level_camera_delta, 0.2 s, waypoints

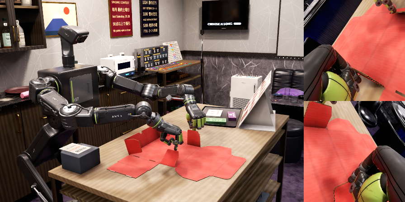R 82 534 1264, 13 99 2, 98 -13 13, 0, tips 21 44 81, 17 52 126, 6 44 74, -10 40 66, -22 38 60. L 190 529 1435, 3 99 -13, -33 13 93, 0, tips 21 -44 80, 17 -48 125, 6 -43 74, -10 -40 66, -23 -39 59. Base. Camera 592, -1 25 97, 100 3 0

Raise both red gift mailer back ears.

R509515513499493500500t500500500i500501500m500500500r500500500l500500500 L489512481501512498500t500500500i499500500m500500500r500500500l500500500 B500500500
